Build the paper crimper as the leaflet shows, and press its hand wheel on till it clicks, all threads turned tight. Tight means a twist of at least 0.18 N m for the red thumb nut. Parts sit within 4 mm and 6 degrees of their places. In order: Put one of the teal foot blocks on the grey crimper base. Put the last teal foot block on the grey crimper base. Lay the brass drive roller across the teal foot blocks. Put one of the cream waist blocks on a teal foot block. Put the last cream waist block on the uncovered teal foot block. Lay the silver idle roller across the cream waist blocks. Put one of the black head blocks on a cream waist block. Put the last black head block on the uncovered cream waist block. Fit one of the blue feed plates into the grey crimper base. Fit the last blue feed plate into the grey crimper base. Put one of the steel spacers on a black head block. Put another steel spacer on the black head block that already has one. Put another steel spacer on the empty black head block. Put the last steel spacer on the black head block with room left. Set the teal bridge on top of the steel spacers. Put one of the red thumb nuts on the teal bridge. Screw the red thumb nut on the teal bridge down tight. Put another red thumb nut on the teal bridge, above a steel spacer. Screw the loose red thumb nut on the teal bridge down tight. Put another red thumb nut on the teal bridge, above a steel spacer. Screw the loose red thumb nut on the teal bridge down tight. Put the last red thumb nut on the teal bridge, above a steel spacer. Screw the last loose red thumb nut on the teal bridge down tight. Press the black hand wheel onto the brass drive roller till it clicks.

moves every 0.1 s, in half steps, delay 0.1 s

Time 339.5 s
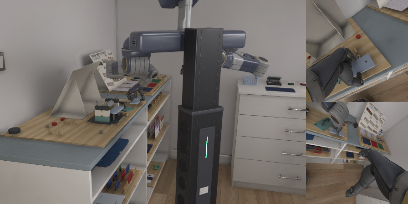C516 R560588719500600499426501567096t515475615i521619616m504619617r487620613l472616593e644565669 L475634732506599513597497477029t516483608i516424608m506455562r490457556l478458551e451570657

L499510498
hold
hold
L499500496t502489497
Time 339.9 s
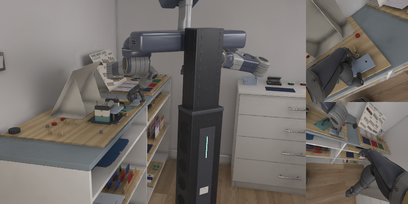C516 R560588720500600499426501567096t515475615i521619616m504619617r487620613l472616593e644565669 L475636732506599513597497477029t516483608i516425608m506455562r490457556l478458551e451571657

hold
Lt501490498i501509497
Lt499496499i500504499
L499498498t499501500i500499500
